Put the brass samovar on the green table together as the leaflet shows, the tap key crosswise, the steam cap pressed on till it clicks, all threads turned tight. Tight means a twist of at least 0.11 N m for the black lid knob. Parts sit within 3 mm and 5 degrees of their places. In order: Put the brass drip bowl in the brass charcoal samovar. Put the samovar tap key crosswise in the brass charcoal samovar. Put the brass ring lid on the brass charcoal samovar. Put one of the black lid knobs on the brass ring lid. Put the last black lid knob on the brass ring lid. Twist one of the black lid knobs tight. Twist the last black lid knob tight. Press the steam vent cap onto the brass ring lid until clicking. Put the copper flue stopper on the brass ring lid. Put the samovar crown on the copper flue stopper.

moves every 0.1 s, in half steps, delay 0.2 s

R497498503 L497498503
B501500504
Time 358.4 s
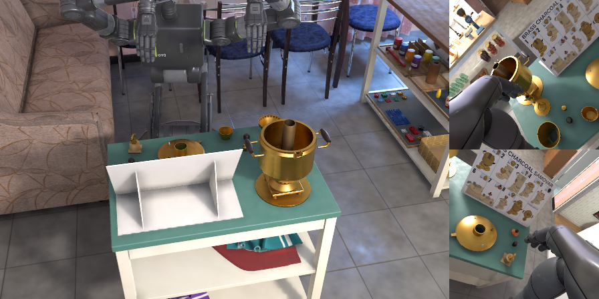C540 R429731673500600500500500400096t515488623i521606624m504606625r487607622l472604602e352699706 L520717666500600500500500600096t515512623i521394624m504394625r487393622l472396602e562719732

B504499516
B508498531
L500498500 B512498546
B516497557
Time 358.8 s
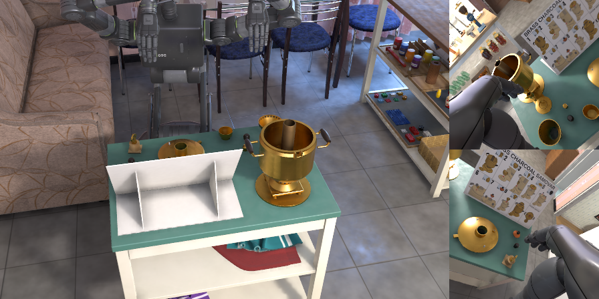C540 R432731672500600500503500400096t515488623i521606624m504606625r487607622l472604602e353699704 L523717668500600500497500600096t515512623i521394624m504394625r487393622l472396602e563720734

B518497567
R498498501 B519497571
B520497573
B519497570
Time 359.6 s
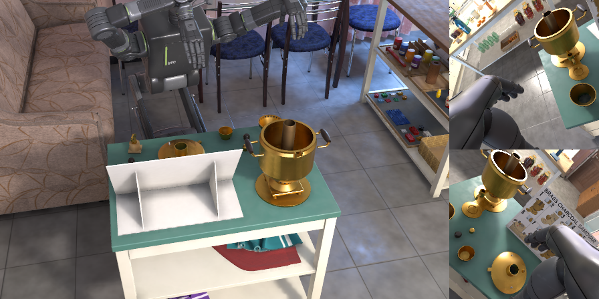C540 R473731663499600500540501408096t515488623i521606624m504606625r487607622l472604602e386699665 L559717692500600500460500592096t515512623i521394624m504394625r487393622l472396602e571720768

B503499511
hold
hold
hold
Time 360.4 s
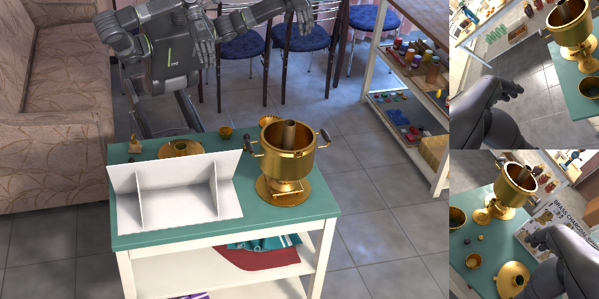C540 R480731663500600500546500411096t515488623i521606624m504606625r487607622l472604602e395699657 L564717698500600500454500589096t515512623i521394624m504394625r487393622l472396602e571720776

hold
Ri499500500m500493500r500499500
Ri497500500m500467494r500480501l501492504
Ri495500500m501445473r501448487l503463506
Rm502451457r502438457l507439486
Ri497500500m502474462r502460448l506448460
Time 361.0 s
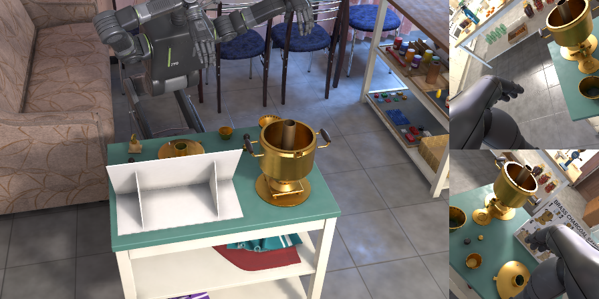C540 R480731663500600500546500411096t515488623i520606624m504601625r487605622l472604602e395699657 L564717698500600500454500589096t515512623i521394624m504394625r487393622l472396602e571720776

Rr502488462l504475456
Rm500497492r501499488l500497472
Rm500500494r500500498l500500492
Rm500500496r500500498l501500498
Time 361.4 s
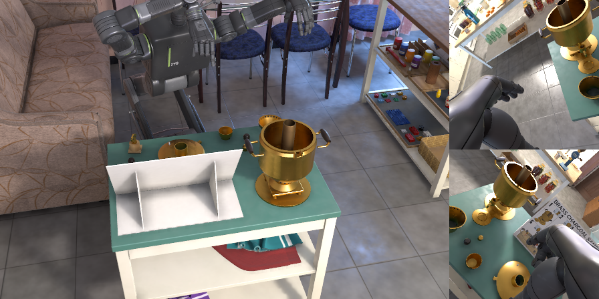C540 R480731663500600500546500411071t515488623i515605624m506544580r490540571l479538571e395699657 L564717698500600500454500589096t515512623i521394624m504394625r487393622l472396602e571720776

Rr500500498l501500498 Lr500502500
Rr500500498l500500498 Li501500500m501500500r500520501l501508504
Rl500500499 Li502500500r501551487l503537506
Rl500501499 Li502500500m502500500r502561457l507561486
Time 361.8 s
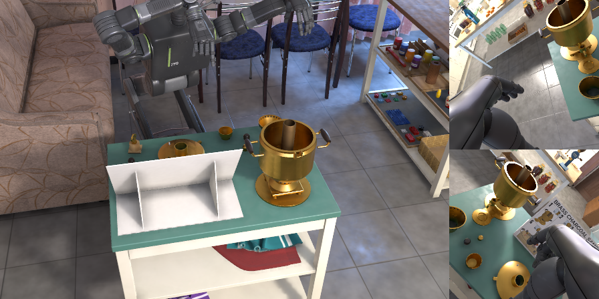C540 R480731663500600500546500411072t515488623i515605624m506544574r490540568l479538561e395699657 L564717698500600500454500589096t515512623i521394624m504394625r487394622l472396602e571720776

Lr502540448l506552460
Lr502513464l504525456
Rr500500499 Lr501501488
Lr500500498
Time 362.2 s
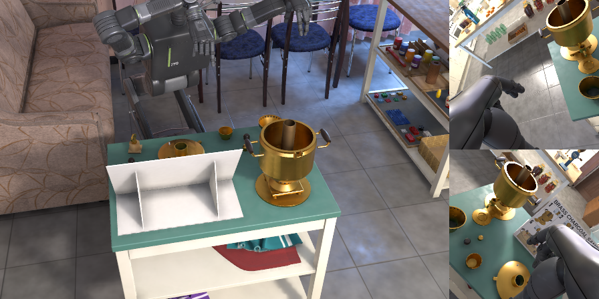C540 R480731663500600500546500411071t515488623i515605624m506543574r490540567l479539560e395699657 L564717698500600500454500589096t515512623i523395624m506394625r489456592l477450599e571720776

R497498500502502499500t500503501i500493502 L494502499t500498501i500506501m500503500r500500496l500499495
R496504498512506493500t500505501i500492501 L480520488498498504500t500492501i500508501m500508500
R492508496526512487500i500493501 L464542478497496505500t500489501i501507501m500512500
R491512495533516483500t500505501i500498500 L448560465496494508500t500493500i501505500m500505500
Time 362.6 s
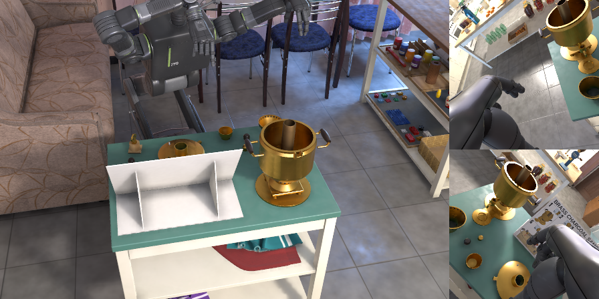C540 R480731663500600501545501411070t515488623i515603624m506543574r490540566l479539559e395699657 L564717698500600500454500589096t515512623i523396625m506395625r490460569l479462562e571720776

R489510493533516483500t500505501i500496501 L440570461493492511500t500495500i500504500m500505500
R491512495536518484500t500510502i500490502m500500498r500501498l500500499 L436576459493492511500t500490501i500505500m500505500r500500499
R490512498537518483500t500501500i500499500m500500499r500501500l500499500 L437576461493492511500t500498500i500501500m500502500r500499500e506512488
R490508498542520482500t500505501i500496500m500500499r500500499l500500499 L436576459493492511500t500501500e503506482
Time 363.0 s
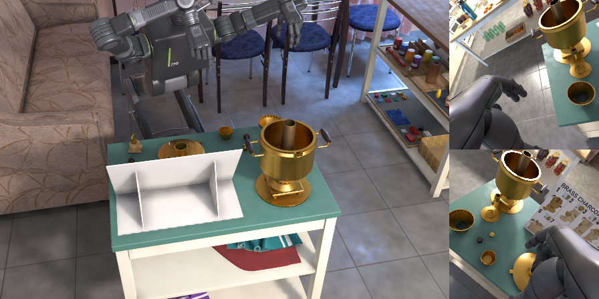C540 R479733662511597520537515408060t515495625i515596626m506543574r490540566l479539559e391704653 L554729691494600497451500587082t515501624i524405626m506404625r490460566l479461559e573723775

R489504496545522482500t500510501i500491500m500500497r500500497l500500497 L436576459492492512500m500499500r500500501e503506475
R489502496549526481500t500498499i500505499m500500501r500500501l500500501 L435578458492492512500
R487504497550526480500 L435578458492494512500
R486500496555528479500r500500502l500500502e453544489 L436578459493494511500
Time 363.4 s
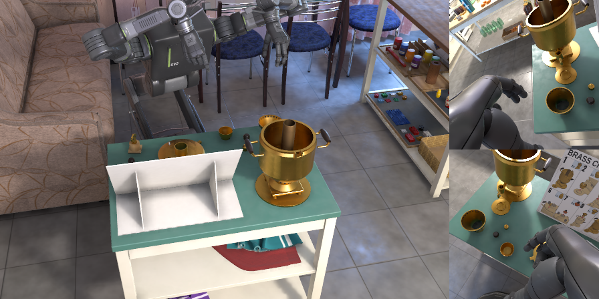C540 R478735663528585545527538411048t515503626i515588627m506544572r490540564l478539558e385712649 L541746682487599491446500584077t515499624i524407626m506407625r490459566l479461559e574725771

R485492494559530478500r500500501 L439576460493492511500
R484486493565534478500 L436578459490492510500
R484482493570534479500 L436578459490492510500e493508434
R481478490576536479500 L437578461490492510500
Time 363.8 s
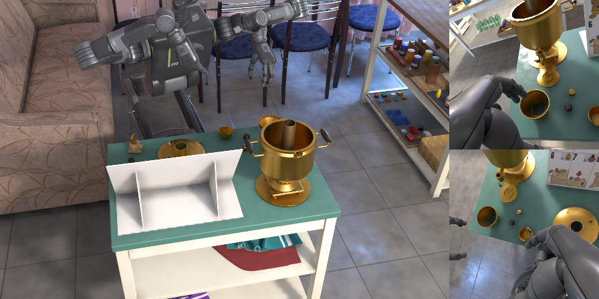C540 R477734662551557565518567428057t515497625i515596625m506543574r490540566l478539560e375721647 L528763673480597486441500581078t515499624i524407626m506407625r490460566l479461559e574727761

R476472486580536478500 L439578460490492510500
R470468483583536479500 L439580460492492509500
R468462477589536479500 L440576461492492509500
R463456473594536480500 L451572468492492509500e479536430
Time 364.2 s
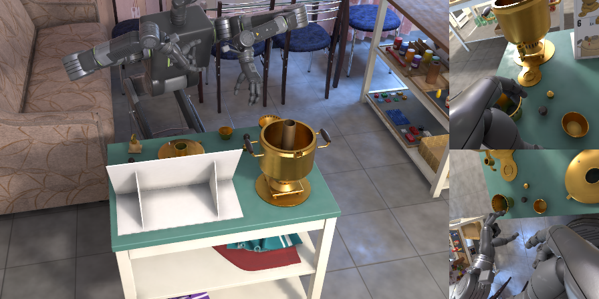C540 R475729661572516568516591462058t515497624i515596625m506543574r490540566l478539560e363732647 L516777665474594479438500578078t515499624i524407626m506407625r490460566l479461559e572730746

R459454472599532479500e434542536 L464560475494494508500
R453452474602528479500 L481534487
R450450474606526481500
R449452475610520480500
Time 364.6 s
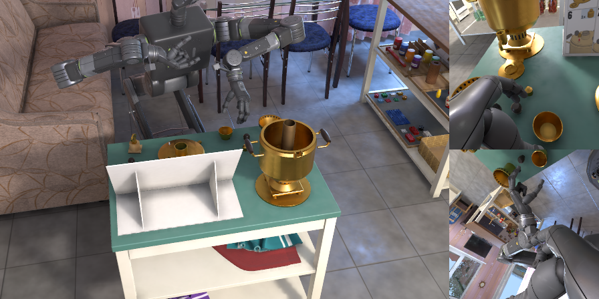C540 R467718653586462535530591528058t515497624i515596625m506543574r490540566l478539560e350743653 L504795656469591473433500574078t515499624i524407626m506407625r490460566l479461559e567737731

R450454479612516479500 L501498504
R453460487613510480500
R462468498611506484500
R474476503614504488500
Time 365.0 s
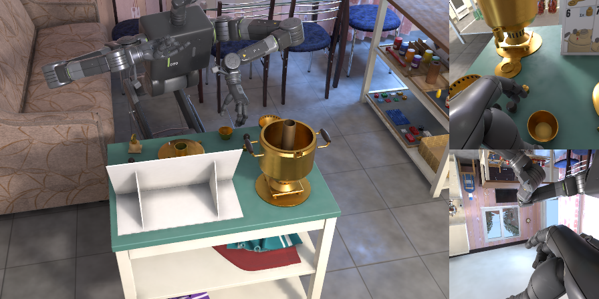C540 R456707645580443480549541577058t515497624i515596625m506543574r490540566l478539560e337749663 L503796656469591472433500574078t515499624i524407626m506407625r490460566l479461559e567738730

R487488506612502492500
R497508500608504500500
R504526489606506509500
R501540476598508516500
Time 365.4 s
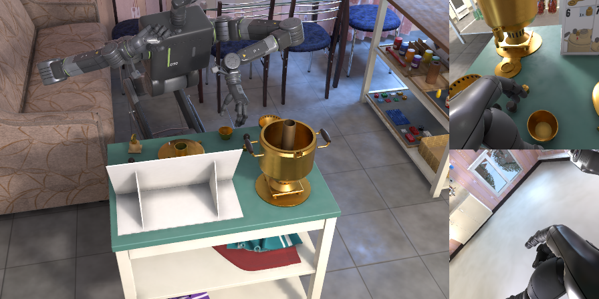C540 R450703643574466443553477582058t515497624i515596625m506543574r490540566l478539560e331751671 L503796656469591472433500574078t515499624i524407626m506407625r490460566l479461559e567738730

R499550467589510521500
R493558459585510526500
R486562457584510530500
R474562462582508531500
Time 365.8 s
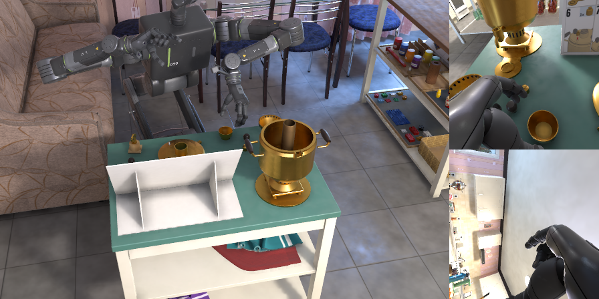C540 R449714637570527434562431537058t515497624i515596625m506543574r490540566l478539560e331750670 L503796656469591472433500574078t515499624i524407626m506407625r490460566l479461559e567738730

R468558470579504531500
R461550478574502530500
R459544484570500528500
R454534491566498524500
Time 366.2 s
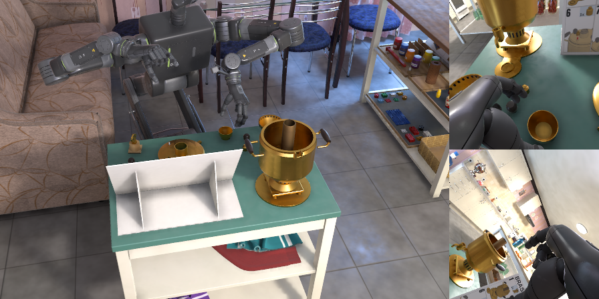C540 R444729630556572460577436493058t515497624i515596625m506543574r490540566l478539560e334749667 L503796656469591472433500574078t515499624i524407626m506407625r490460566l479461559e567738730

R453526497562496522500
R450516499556494519500e511492488
R449510500552494517500
R447502502549494512500
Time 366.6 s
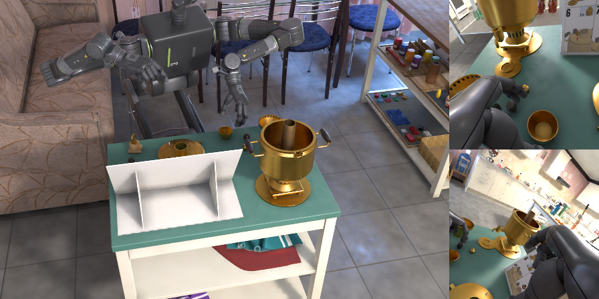C540 R434738628542591502586460469058t515497624i515596625m506543574r490540566l478539560e337748664 L503796656469591472433500574078t515499624i524407626m506407625r490460566l479461559e567738730

R447498502547494511500
R444492501543492509500
R443488503542492507500
R443486503539492504500
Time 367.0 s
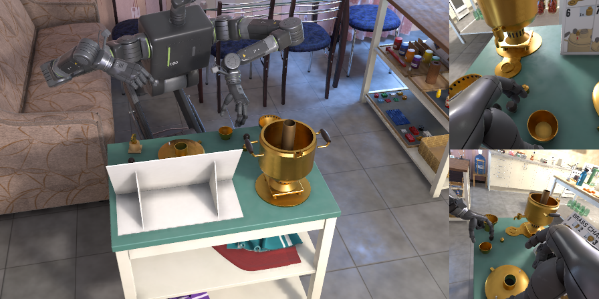C540 R424739630534588533590479463058t515497624i515596625m506543574r490540566l478539560e338748662 L503796656469591472433500574078t515499624i524407626m506407625r490460566l479461559e567738730

R443484503537492504500
R461488503525494503500
R484494503
hold
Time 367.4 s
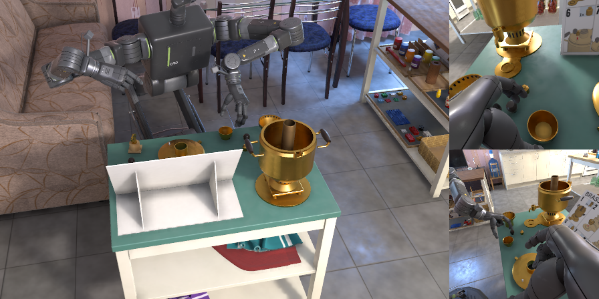C540 R410736631528573562593495464058t515497624i515596625m506543574r490540566l478539560e339748661 L503796656469591472433500574078t515499624i524407626m506407625r490460566l479461559e567738730

hold
hold
hold
R503496503 L501496502
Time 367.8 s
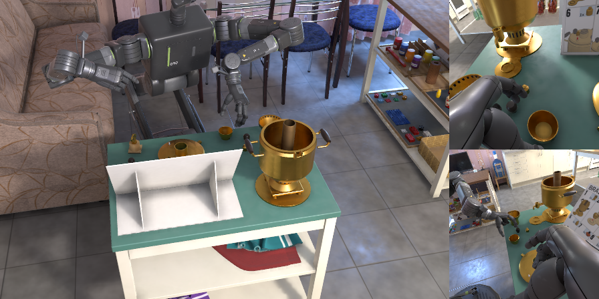C540 R408736631527570566594497465058t515497624i515596625m506543574r490540566l478539560e340748661 L503796656469591472433500574078t515499624i524407626m506407625r490460566l479461559e567738730

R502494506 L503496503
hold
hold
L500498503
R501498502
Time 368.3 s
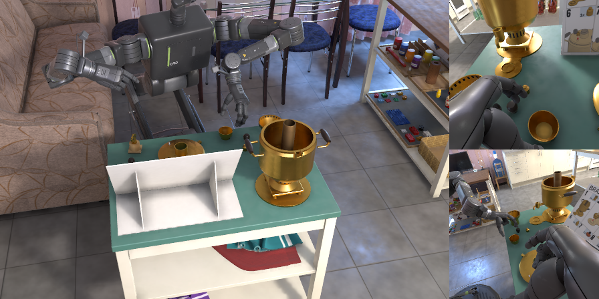C540 R408736631527570566594497465058t515497624i515596625m506543574r490540566l478539560e340748661 L503796656469591472433500574078t515499624i524407626m506407625r490460566l479461559e567738730

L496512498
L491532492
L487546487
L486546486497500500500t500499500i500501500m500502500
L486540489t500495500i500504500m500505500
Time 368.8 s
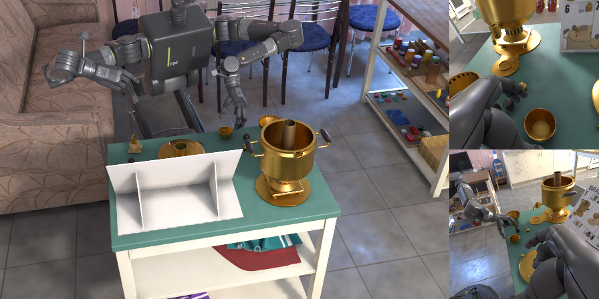C540 R408736631527570566594497465058t515497624i515596625m506543574r490540566l478539560e340748661 L502800655469591472433500574078t515499624i524407626m506407625r490460566l479461559e566740728

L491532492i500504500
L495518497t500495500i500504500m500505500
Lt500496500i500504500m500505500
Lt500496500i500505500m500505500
